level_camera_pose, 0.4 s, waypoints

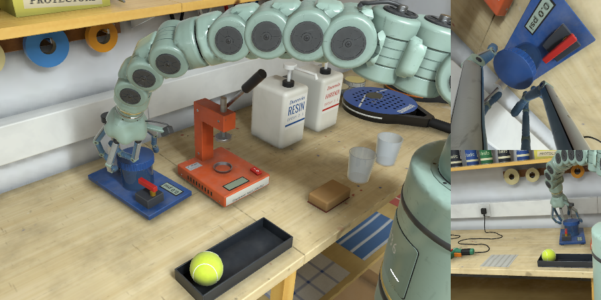R -256 536 879, -30 87 39, -80 0 -60, 79, tips 0 -102 190, -33 11 144, 10 14 192, -10 14 191, -62 -20 192. Camera 638, 1 49 87, 100 -1 0
R436634470470587539420500440079t500500500i500500500m500500500r500500500l500500500

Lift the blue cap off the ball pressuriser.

R436634471476587544413500451079t500499500
